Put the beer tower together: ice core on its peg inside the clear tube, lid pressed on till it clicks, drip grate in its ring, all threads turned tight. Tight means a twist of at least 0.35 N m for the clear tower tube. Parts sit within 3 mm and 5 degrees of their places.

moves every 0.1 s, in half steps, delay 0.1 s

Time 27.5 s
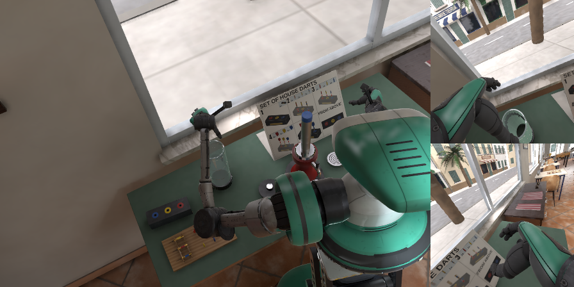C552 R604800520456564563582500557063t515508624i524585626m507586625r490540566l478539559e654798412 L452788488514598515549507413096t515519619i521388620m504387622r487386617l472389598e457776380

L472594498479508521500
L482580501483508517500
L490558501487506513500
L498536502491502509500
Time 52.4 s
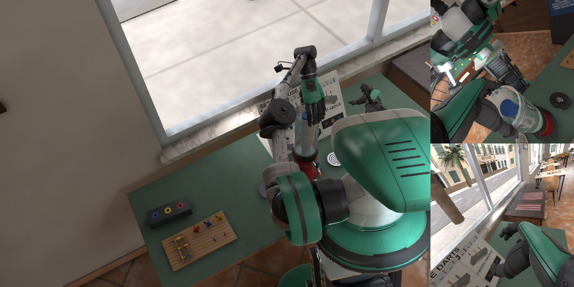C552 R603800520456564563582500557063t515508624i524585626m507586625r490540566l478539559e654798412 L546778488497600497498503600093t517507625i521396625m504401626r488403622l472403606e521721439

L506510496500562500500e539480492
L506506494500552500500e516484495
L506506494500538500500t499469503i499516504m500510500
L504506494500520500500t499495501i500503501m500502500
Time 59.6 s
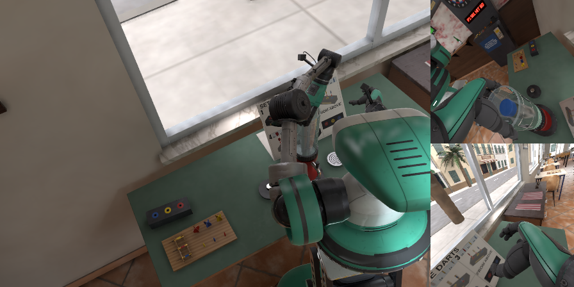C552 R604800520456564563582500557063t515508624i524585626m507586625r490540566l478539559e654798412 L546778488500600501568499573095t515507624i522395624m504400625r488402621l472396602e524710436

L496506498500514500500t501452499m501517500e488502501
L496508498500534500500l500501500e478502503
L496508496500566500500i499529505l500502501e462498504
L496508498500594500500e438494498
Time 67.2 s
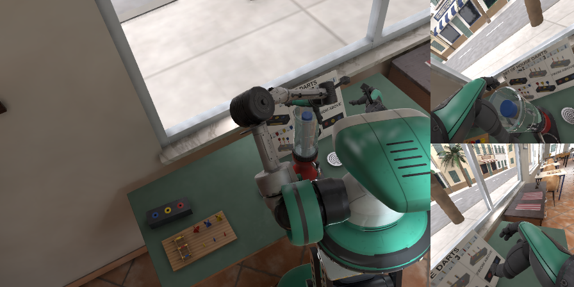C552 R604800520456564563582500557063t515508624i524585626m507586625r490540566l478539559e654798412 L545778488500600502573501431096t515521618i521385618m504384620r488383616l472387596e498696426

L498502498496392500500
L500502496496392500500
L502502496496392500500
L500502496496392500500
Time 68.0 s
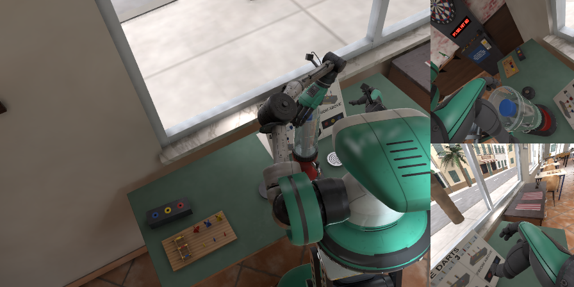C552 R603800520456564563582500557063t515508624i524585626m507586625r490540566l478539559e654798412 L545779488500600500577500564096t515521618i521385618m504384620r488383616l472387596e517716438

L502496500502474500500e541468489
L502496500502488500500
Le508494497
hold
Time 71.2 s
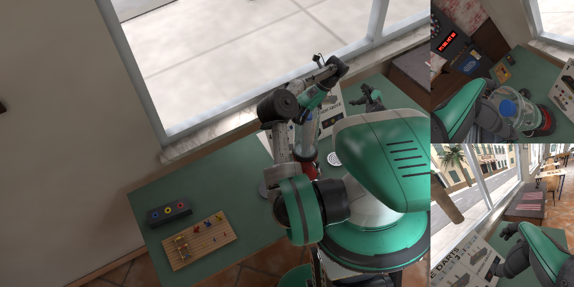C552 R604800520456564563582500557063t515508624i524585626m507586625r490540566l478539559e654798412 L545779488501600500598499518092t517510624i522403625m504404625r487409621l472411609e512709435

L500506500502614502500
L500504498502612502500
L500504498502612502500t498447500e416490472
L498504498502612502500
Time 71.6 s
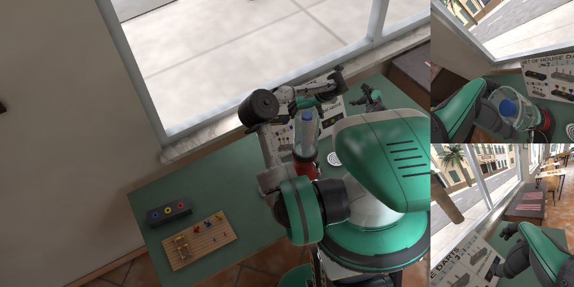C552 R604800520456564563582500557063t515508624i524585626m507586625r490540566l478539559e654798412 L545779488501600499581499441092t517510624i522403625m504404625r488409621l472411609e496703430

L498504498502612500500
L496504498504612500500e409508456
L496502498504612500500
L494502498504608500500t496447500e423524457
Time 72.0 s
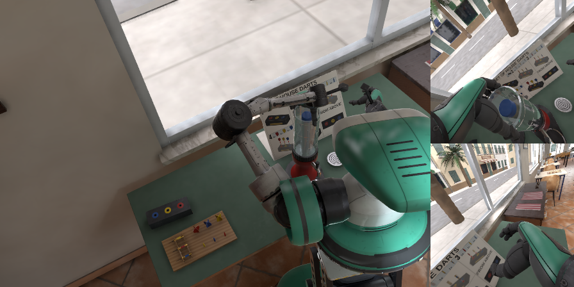C552 R604800520456564563582500557063t515508624i524585626m507586625r490540566l478539559e654798412 L546780488501600498513498401092t517510624i522403625m504404625r488409621l472411609e478706422

L494502498506590500500
L494502498506568498500
L494502502504550498500t494448500r501506500
L494502506504536498500
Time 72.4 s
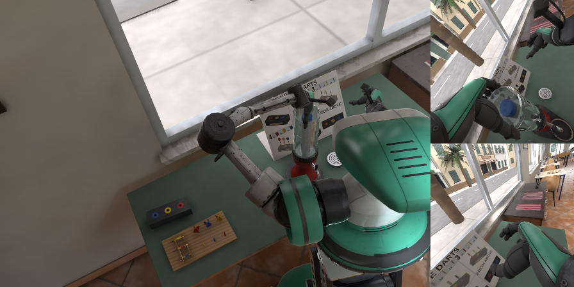C552 R604800520456564563582500557063t515508624i524585626m507586625r490540566l478539559e654798412 L546780486499600498462497408092t519511623i521404625m503405625r487410621l472411609e469710417

L497502508504526496500t492447500m502522498
L500502506504520498500
Lt490447500e492502493
hold
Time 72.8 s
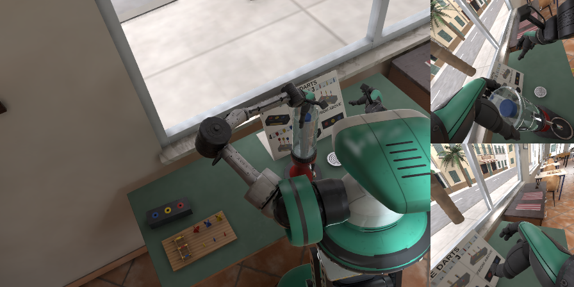C552 R603800520456564563582500557063t515508624i524585626m507586625r490540566l478539559e654798412 L545780487499600498451498413092t519511623i521404625m503405625r487411621l472411609e468711416

hold
Lt489448500
L502502506504506496500
L502502506504512496500
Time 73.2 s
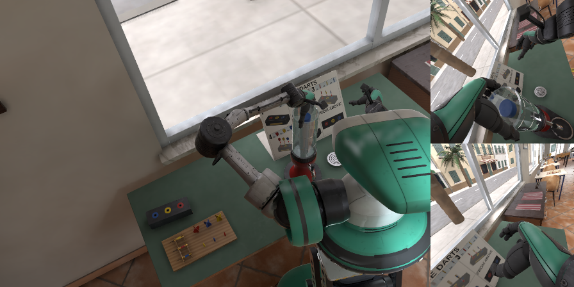C552 R604800520456564563582500557063t515508624i524585626m507586625r490540566l478539559e654798412 L545780487499600498451498413092t517511623i521404625m503405625r487411621l472411609e468711416

L500502506504516496500
L500502506504518498500
L502502506504514498500t489448500
L502502506504510496500
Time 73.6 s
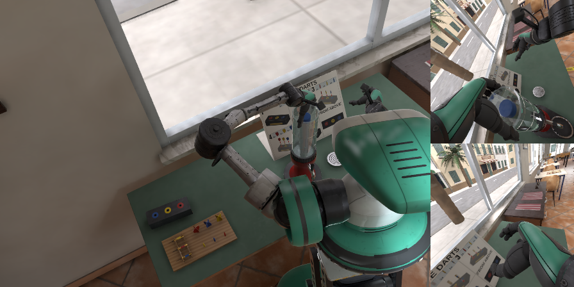C552 R604800520456564563582500557063t515508624i524585626m507586625r490540566l478539559e654798412 L545780487498600498444498417092t516511623i521404625m504405626r487410621l472411609e467712416

hold
hold
hold
L502502504502512498500
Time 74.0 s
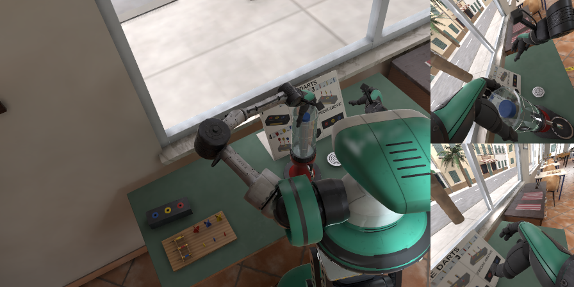C552 R604800520456564563582500557063t515508624i524585626m507586625r490540566l478539559e654798412 L545780487499600499444498417092t514511623i521404625m504405626r487410621l472411609e467713416

L502502504502518496500
L502502504504518496500
L502502504504514496500
hold
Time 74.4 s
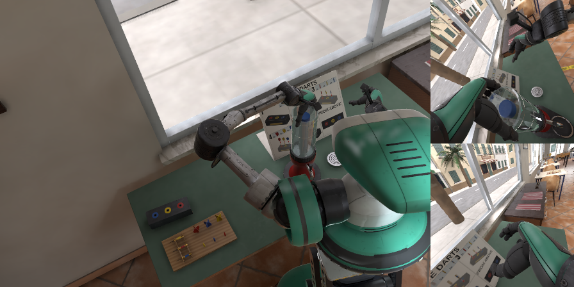C552 R604800520456564563582500557063t515508624i524585626m507586625r490540566l478539559e654798412 L545780487499600499438498422092t516511623i521404625m503405626r487410621l472411609e466714416

L504502502502510496500
hold
Lt489449500m503522497
hold
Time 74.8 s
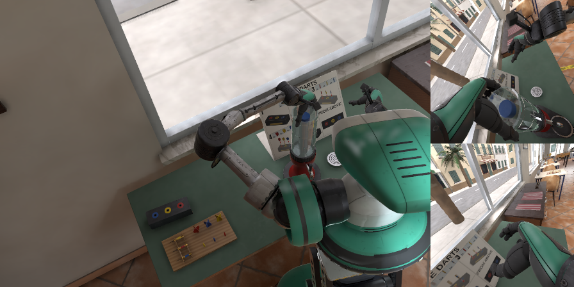C552 R604800520456564563582500557063t515508624i524585626m507586625r490540566l478539559e654798412 L545780487499600498437498422092t516511623i521404625m503405626r487410621l472411609e466714416

L504498502502502498500
L504494502502498498500t492456502i500522501m502519498
L504494502504500496500t495482503i500509501m501508500r501502500
Lt502500500i499500500m499500500r499500500
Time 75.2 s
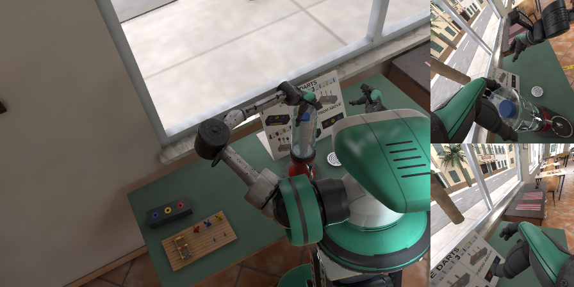C552 R604800520456564563582500557063t515508624i524585626m507586625r490540566l478539559e654798412 L545780487499600498440498420093t514512623i522404625m504405626r487410621l472411609e466713416

L502494502t502501500i499498500m499499500r500499500l500499500
L502494502502502498500t502501499i499497500m500498500r500498500l500498499
Lt501500499i500497500m500497500r500497500l500497499
Lt500503498i500496500m500495500r500495500l500495498
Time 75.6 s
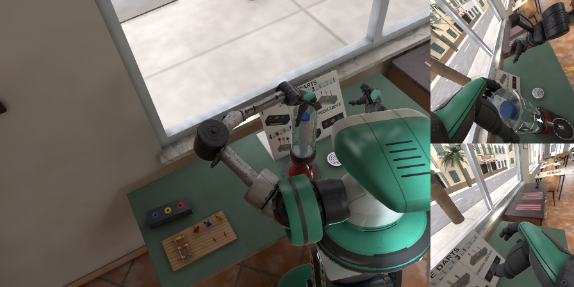C552 R604800520456564563582500557063t515508624i524585626m507586625r490540566l478539559e654798412 L545779487500600500439500421096t516515621i521401625m503402626r487408621l473411609e466714415

Lt499509494i500486495m500484496r500485500l499487495
Lt500513492i500485493m501483494r501479496l499482491
Lt497508495r501483495l499481489
Lt499501499r500490495l500487491
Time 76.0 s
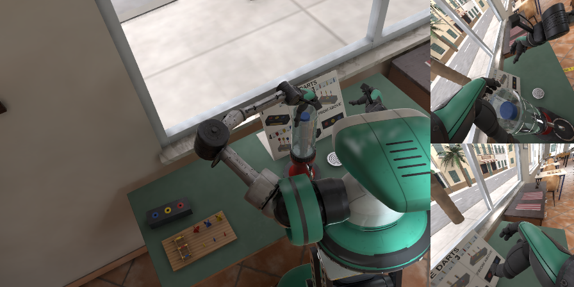C552 R604800520456564563582500557063t515508624i524585626m507586625r490540566l478539559e654798412 L545779488500600500439500421096t516527614i521386619m504385621r488388619l472393601e466714415

L500480498t501497502e502488496
L500454498t502496503r500498499e501480492
L500434500500498500500t500497502e499476488
L496428500502492498500t501498501e499472484
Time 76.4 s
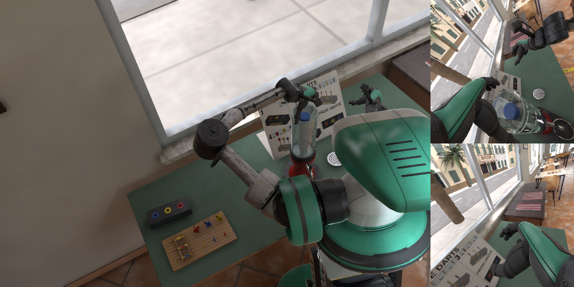C552 R604800520456564563582500557063t515508624i524585626m507586625r490540566l478539559e654798412 L545771488500600500440500420096t516523617i521384618m504384620r487383616l473390598e466710414

L476440500506482496500t499499500
L452462503510472495500
L436502500510466493500
L432542494511464491500
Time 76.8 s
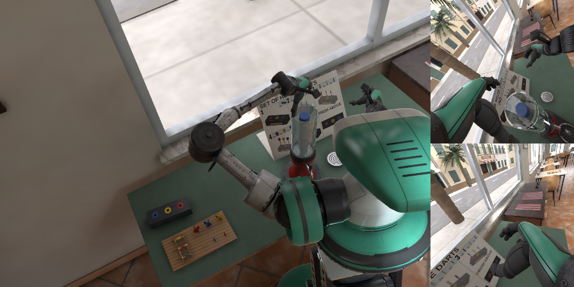C552 R604800520456564563582500557063t515508624i524585626m507586625r490540566l478539559e654798412 L537763488504600507455508411096t515522618i521384618m504384620r487383616l473390598e461708406

L437566488511464491500
L443574484511464491500
L449576481511464489500
L454578475511464489500
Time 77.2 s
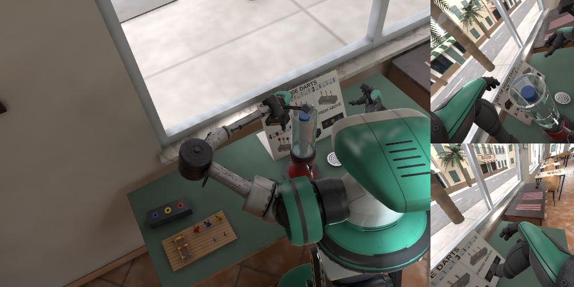C552 R604800520456564563582500557063t515508624i524585626m507586625r490540566l478539559e654798412 L525778485509598516481518403096t515522618i521384618m504384620r487383616l473390598e453717398

L456578473511466489500e476552470
L456578471509466487500e480550471
L458578469509466487500
L462578467509464485500
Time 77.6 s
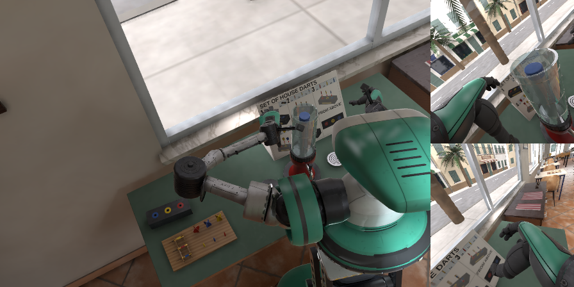C552 R604800520456564563582500557063t515508624i524585626m507586625r490540566l478539559e654798412 L516795479513596526508525404096t515522618i521384618m504384620r487383616l473389598e448729391

L464580466509466485500
L466580464507466482500l499497498
L468580462507466482500
L470582462507466482500
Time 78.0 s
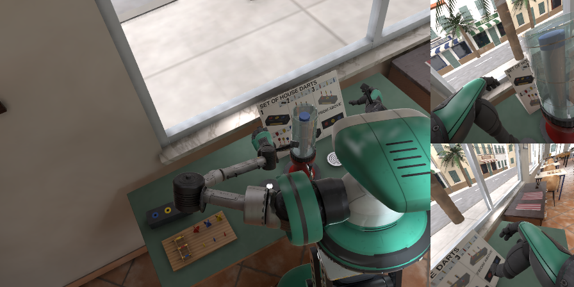C552 R604800520456564563582500557063t515508624i524585626m507586625r490540566l478539559e654798412 L509812472517592535535528411096t515522618i521384618m504384620r487383616l472388596e446739387

L472582462507468480500
L475582460507468478500
L479582461505468478500e506548494
L481584461505468478500e510552499
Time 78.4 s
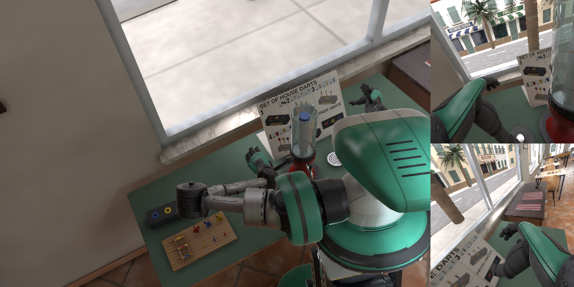C552 R604800520456564563582500557063t515508624i524585626m507586625r490540566l478539559e654798412 L504829464521587544559525423096t515522618i521384618m504384620r487383616l472387596e447749385

L483586461505470478500e512554497
L486586463506470476500e516556499
L490586469504470476500e520560497
L494588476504470476500e524564496
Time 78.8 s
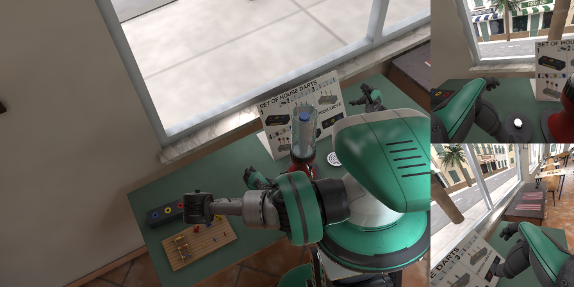C552 R604800520456564563582500557063t515508624i524585626m507586625r490540566l478539559e654798412 L501847457525581552578515439096t515522618i521384618m504384620r487383616l472387596e450761385

L499586484504474476500e529568492
L506578496504476476500e534576474
L508562507501480482500e533570462
L505542508501486488500e528552468
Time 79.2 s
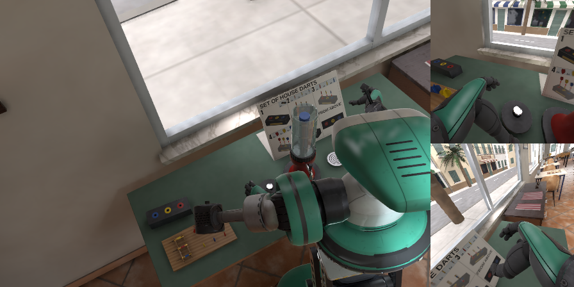C552 R604800520456564563582500557063t515508624i524585626m507586625r490540566l478539559e654798412 L502863456528576559589502454096t515522618i521384618m504384620r487383616l472387596e457776380

L503522508500492494500e517530483
L502510504500496496500e509514493
L500502502
hold
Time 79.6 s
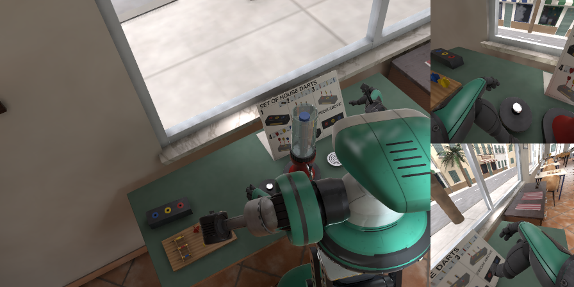C552 R604800520456564563582500557063t515508624i524585626m507586625r490540566l478539559e654798412 L502866457529575560591499458096t515522618i521384618m504384620r487383616l472387596e459780378

hold
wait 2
Lt500499501i499502501m500511502r500504501
Lt500496503i497505503m500543496r500525503l501513508
Lt500492505i495508505m501562476r501565485l504546510
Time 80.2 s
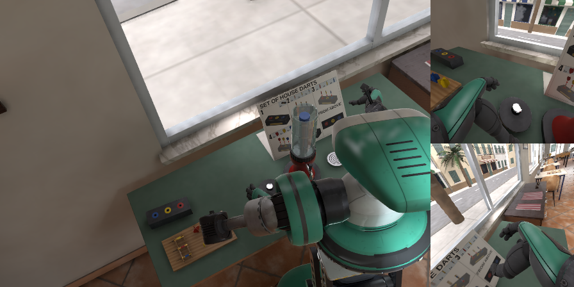C552 R604800520456564563582500557063t515508624i524585626m507586625r490540566l478539559e654798412 L502866457529575560591499458096t515521619i520386620m504401621r488392618l472390598e459780378

Lt500491505i496508504m502555456r502568460l507569486
Lt500494503m502529460r502544453l505556460
Lm501509478r502513466l503526457
Ll501504475
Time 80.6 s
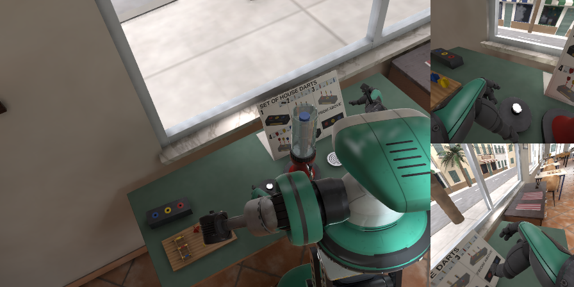C552 R604800520456564563582500557063t515508624i524585626m507586625r490540566l478539559e654798412 L502866457529575560591499458072t515512623i516394623m506456576r490460572l478461569e459780378

hold
Lr500500497
L501506508t500492501i499511502
L504524524t500486501i499517502
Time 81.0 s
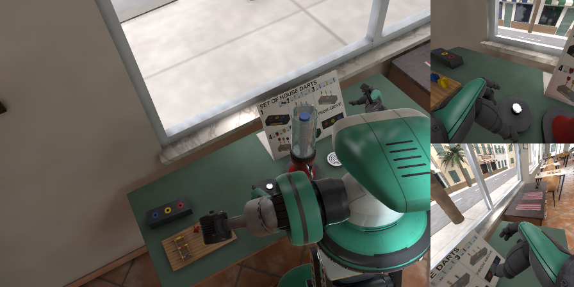C552 R604800520456564563582500557063t515508624i524585626m507586625r490540566l478539559e654798412 L502867458528575560591499458069t515510623i515397624m506456575r490460566l479461560e459780378

L510540537502500500500t500485501i500516501
L513544539t500487500i500512500
L514538533t500487500i500512500e537536514
L512532527t500492500i500507500e534530508
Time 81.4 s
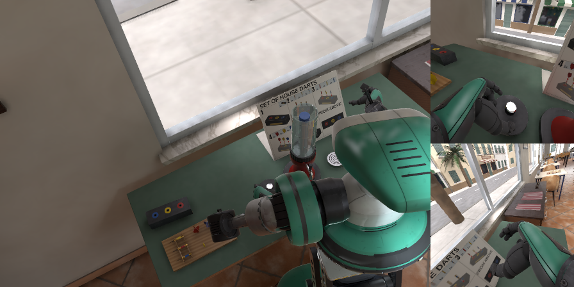C552 R604800520456564563582500557063t515508624i524585626m507586625r490540566l478539559e654798412 L505875466529574561591500458040t515492624i515417625m506456575r490460566l479461560e467787382

L509526517t500489500i501510500m500500499l500500499
L503512510t500501500i500501500
Lt500497500i500502500
Lt500493499i500509499
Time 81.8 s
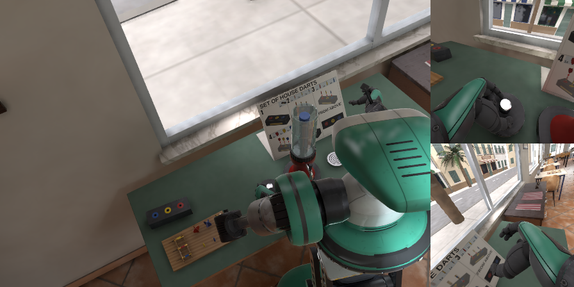C552 R604800520456564563582500557063t515508624i524585626m507586625r490540566l478539559e654798412 L506879468528574561591500458032t515486624i515423625m506456574r490460566l479461559e470790383

Lt501479496i502522495m500500497r500499498l500499498
Lt500499500i500502500m500500501r500500501l500500501
Lt500504501i499499501r500500501l500500501
Lt501489498i501510498m500500501r499500500l501500500
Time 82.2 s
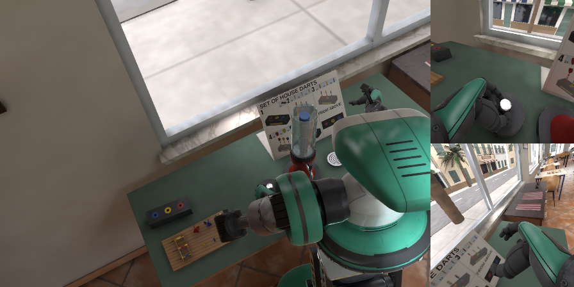C552 R604800520456564563582500557063t515508624i524585626m507586625r490540566l478539559e654798412 L506879468528574561591500458021t515479624i516431625m506457574r490460566l479461559e470790383

Lt503468490i504529489m500500497r500500497l501500497
Lt505456480i507540479
Lt505459481m500500497r500500497l501500497
Lt505458481i508539479m500500497r500500497
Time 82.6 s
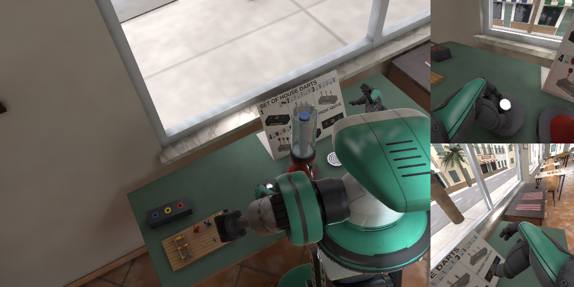C552 R604800520456564563582500557063t515508624i524585626m507586625r490540566l478539559e654798412 L506879468528574561591500458012t515473623i516436624m506456571r490460563l479461556e470790383

L500492500m500500497r500500497l500500498
L500474500i508540478m500500497r500500497l500500498e491496485
L500454500m500500497r500500497l500500498e484494473
L500442498e482492465
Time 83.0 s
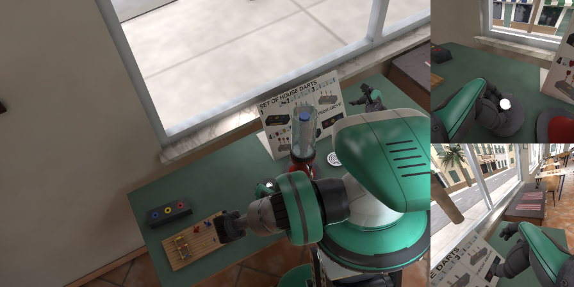C552 R604800520456564563582500557063t515508624i524585626m507586625r490540566l478539559e654798412 L506874468528574561591500458012t515472624i515435624m506456567r490460559l479461554e468789380

L500442498m500500497r500499498l500499498e486494465
L500452500e490496473
L500470502
L500486502m500499498r499499499l500499499
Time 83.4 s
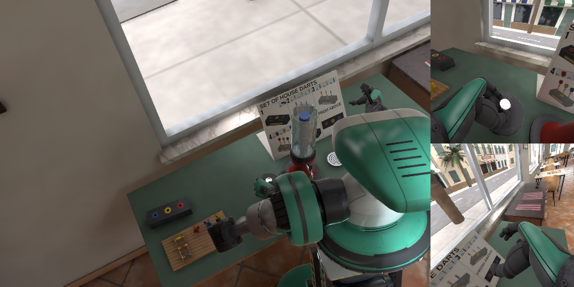C552 R604800520456564563582500557063t515508624i524585626m507586625r490540566l478539559e654798412 L506864468528574561591500458012t515472624i515435624m506456564r490460557l479460552e465787375

hold
hold
Lr500498499l500499499
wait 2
L502480502500502500500
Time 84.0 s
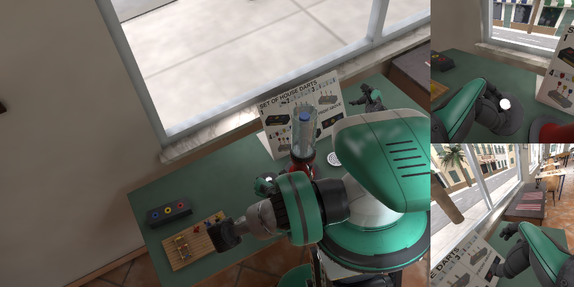C552 R604800520456564563582500557063t515508624i524585626m507586625r490540566l478539559e654798412 L506864468529574561591500458012t515472624i515435624m506455562r490457556l478458550e465787375

L505456508500506500500
L507430514500512502500
L507412518500516500500
L505398520500516500500e460448505
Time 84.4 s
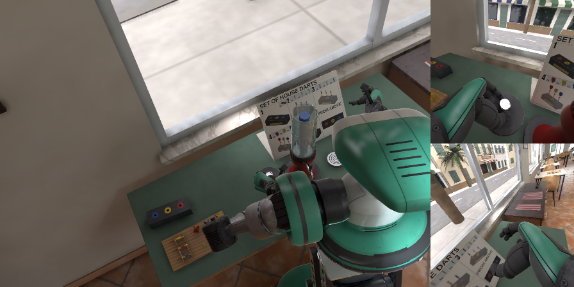C552 R604800520456564563582500557063t515508624i524585626m507586625r490540566l478539559e654798412 L507850471533574559587500451012t515472624i515435624m506455562r490457556l478458550e460781374

L505394518500518500500e460442505
L503392518500518500500e464442502
L503392518500518500500e468442502
L503392518502518500500
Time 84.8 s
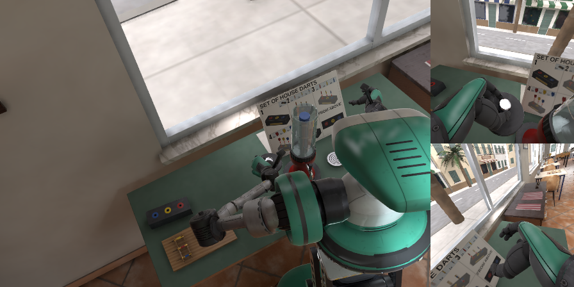C552 R604800520456564563582500557063t515508624i524585626m507586625r490540566l478539559e654798412 L508828474539574554581500441012t515472624i515435624m506455562r490457556l478458550e452769375

L503392516502518498500
L503392516500518498500
L503392518500518500500
L503392518500518500500
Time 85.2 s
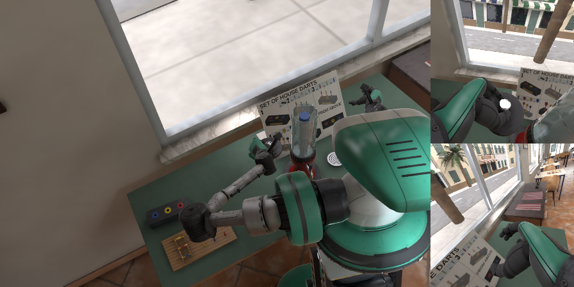C552 R604800520456564563582500557063t515508624i524585626m507586625r490540566l478539559e654798412 L509805478546574549572500431012t515472624i515435624m506455562r490457556l478458550e447758375

L503392518500518500500
L505394518500518500500
L507394520500518500500e493466512
L513394523500518498500e497474520
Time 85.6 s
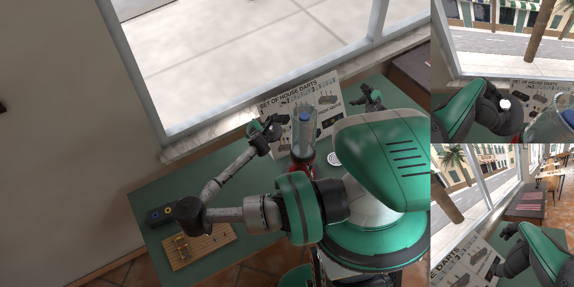C552 R604800520456564563582500557063t515508624i524585626m507586625r490540566l478539559e654798412 L510783482552574542563500422012t515472624i515435624m506455562r490457556l478458550e445750376

L516396525500518498500e502484530
L532408530500518500500e509496551
L548424535500518500500e518512567
L564456538500516498500e527524576
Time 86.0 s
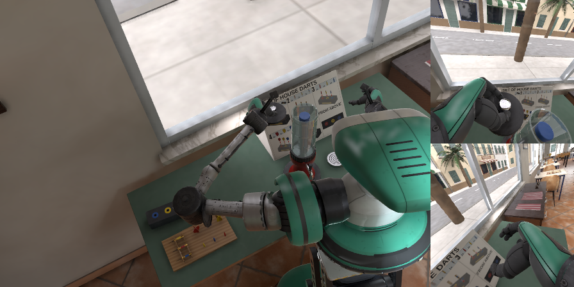C552 R604800520456564563582500557063t515508624i524585626m507586625r490540566l478539559e654798412 L517764488557574535552500414012t515472624i515435624m506455562r490457556l478458550e447750387

L572484539500516498500e531522574
L556490530502512500500
L529478518502508500500
L509476509
